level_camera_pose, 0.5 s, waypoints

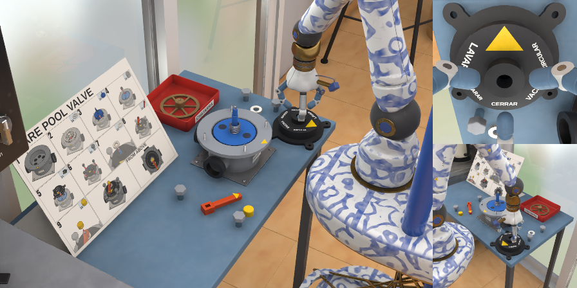R 228 1131 1481, 0 100 0, -88 0 -48, 51, tips 0 -34 135, 29 17 134, -29 17 134. Base. Camera 1195, 0 64 76, 100 0 0
R557783620500600500412500452051t500500500i500500500m500500500 B500500500

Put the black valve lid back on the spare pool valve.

R557790620500600500412500452040t500506498i496498498m505497498
